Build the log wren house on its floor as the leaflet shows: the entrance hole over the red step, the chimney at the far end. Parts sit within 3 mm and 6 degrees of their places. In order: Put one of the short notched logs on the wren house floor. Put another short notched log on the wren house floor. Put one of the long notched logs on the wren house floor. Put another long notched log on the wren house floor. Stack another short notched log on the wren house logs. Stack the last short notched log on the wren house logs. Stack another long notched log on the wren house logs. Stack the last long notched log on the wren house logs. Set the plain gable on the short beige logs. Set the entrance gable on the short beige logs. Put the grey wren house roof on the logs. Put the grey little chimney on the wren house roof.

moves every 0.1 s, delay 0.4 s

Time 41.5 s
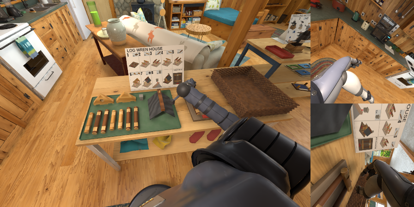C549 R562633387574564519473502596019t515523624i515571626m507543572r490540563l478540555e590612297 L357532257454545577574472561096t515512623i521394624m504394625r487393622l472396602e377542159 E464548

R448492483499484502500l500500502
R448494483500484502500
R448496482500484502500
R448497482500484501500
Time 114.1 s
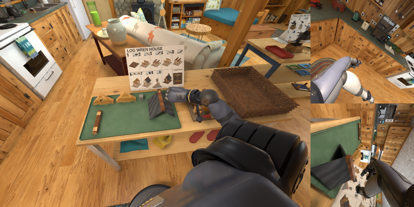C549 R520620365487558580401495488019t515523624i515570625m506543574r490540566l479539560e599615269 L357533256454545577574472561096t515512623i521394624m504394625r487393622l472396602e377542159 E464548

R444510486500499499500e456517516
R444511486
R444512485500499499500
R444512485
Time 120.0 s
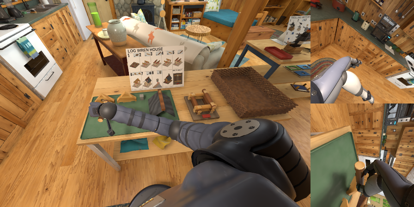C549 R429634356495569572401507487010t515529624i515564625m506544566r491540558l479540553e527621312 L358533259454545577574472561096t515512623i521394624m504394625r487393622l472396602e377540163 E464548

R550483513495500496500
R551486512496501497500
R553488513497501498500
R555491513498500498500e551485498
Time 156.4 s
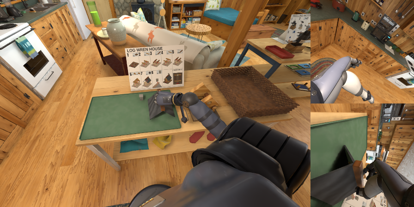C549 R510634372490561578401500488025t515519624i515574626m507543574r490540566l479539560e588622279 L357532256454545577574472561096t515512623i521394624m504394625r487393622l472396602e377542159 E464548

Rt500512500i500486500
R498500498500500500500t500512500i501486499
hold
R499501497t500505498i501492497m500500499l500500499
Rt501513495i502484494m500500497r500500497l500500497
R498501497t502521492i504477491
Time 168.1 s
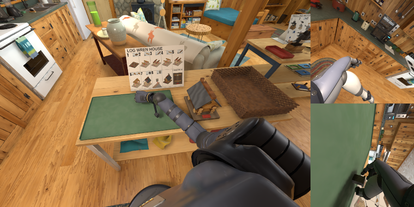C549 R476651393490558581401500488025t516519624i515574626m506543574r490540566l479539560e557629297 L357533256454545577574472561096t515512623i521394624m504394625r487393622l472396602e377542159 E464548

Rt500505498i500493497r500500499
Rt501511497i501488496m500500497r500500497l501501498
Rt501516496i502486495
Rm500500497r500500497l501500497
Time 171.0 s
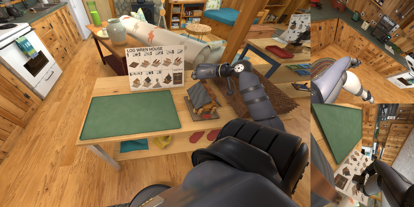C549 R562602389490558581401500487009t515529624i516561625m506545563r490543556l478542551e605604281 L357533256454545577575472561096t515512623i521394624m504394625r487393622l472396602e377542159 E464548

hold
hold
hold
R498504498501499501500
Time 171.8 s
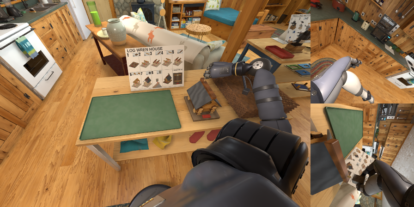C549 R576601389490558581401500488009t515529624i516561625m506545563r490543556l478542551e606604280 L357533256454545577574472561096t515512623i521394624m504394625r487393622l472396602e377542159 E464548

R499507498
R499508498
R499507498
hold
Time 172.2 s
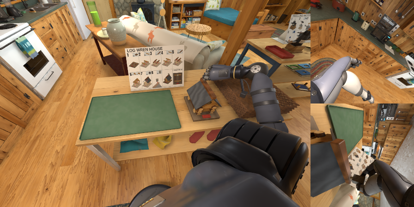C549 R575605389489556582401499487009t515529624i516561625m506545563r490543556l478542551e604607278 L357533256454545577574472561096t515512623i521394624m504394625r487393622l472396602e377542159 E464548

hold
Rt501511497i501490497
Rt500504499i500496499
Rt500499500i500501500
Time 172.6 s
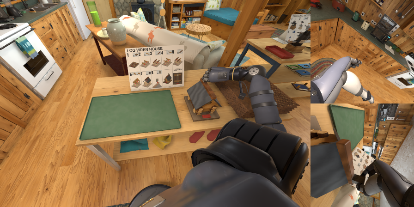C549 R576607389489556582401499487009t515530624i516561625m506545563r490543556l478542551e604608278 L357533256454545577574472561096t515512623i521394624m504394625r487393622l472396602e377542159 E464548

Rt500498500i500502500
Rt501497500i500503500
Rt501496500i500504500
Rt501489500i500512500m500498503r500498503l500500503
R498498497t500482500i500519500m500498505r500497504l500499503
R498490496t500477500i500524500m500498508r500499505l501498506
R498481495t500474499i500525499m500500506r500499503
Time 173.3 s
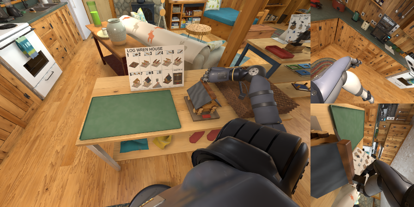C549 R576608389489556582401499487013t515527624i515565626m506545563r490543556l478542551e604608278 L357533256454545577574472561096t515512623i521394624m504394625r487393622l472396602e377542159 E464548

R497470491t500479499i500518499m500501505l500500503
R495464485t500487498i500513498m500501503r500500502l500500502
R493465474r500500502e506488508
R491472465m500500501r500500502e505494499
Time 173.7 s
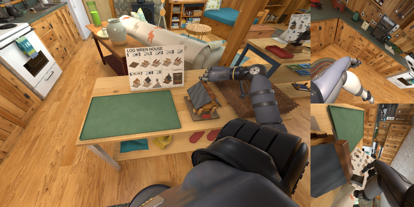C549 R575605389489556582401499487045t515505625i515588626m506542570r490541561l479540556e604608278 L357533256454545577574472561096t515512623i521394624m504394625r487393622l472396602e377542159 E464548

R489482457r500500502l500500501e501502492
R488491454500499501500r500500502e498507486
R488500457r500500502
R490505461
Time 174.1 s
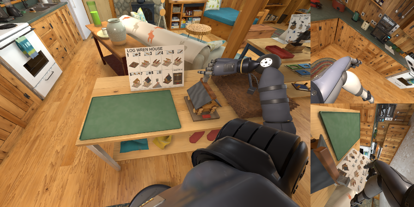C549 R574591381489556582401499487071t515488623i515605624m506543574r490540563l478540559e606605278 L357533256454545577574472561096t515512623i521394624m504394625r487393622l472396602e377542159 E464548

R492506470
R495505479
R497503488
hold
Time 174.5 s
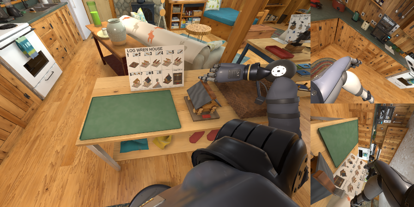C549 R569589363489556582401499487072t515488623i515605624m506543574r490540566l478540559e605609267 L357533256454545577574472561096t515512623i521394624m504394625r487393622l472396602e377542159 E464548

R500499498
hold
hold
hold
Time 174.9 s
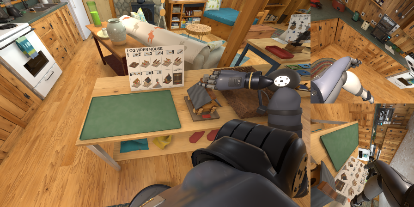C549 R567591356488556582401499487072t515488623i515605624m506543574r490540566l478540559e602613260 L357533257454545577574472561096t515512623i521394624m504394625r487393622l472396602e377542159 E464548

R500498498
hold
hold
hold
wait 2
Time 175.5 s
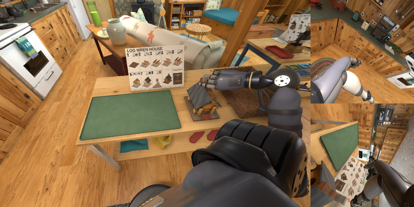C549 R567590356488556582401499487072t515488623i515605624m506543574r490540566l478540559e602613260 L357533257454545577574472561096t515512623i521394624m504394625r487393622l472396602e377542159 E464548

hold
hold
hold
hold
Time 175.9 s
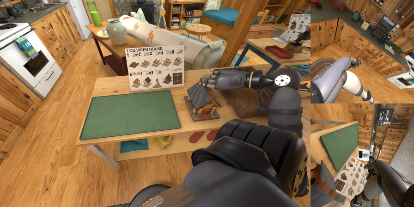C549 R567590356488556582401499487072t515488623i515605624m506543574r490540566l478540559e602613260 L357533256454545577574472561096t515512623i521394624m504394625r487393622l472396602e377542159 E464548

hold
hold
hold
hold
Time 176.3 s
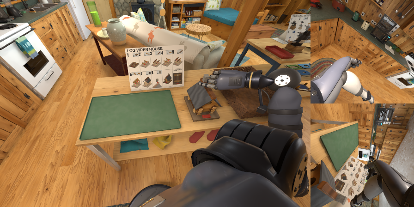C549 R567590356488556582401499487072t515488623i515605624m506543574r490540566l478540559e602613260 L357533256454545577574472561096t515512623i521394624m504394625r487393622l472396602e377542159 E464548

done
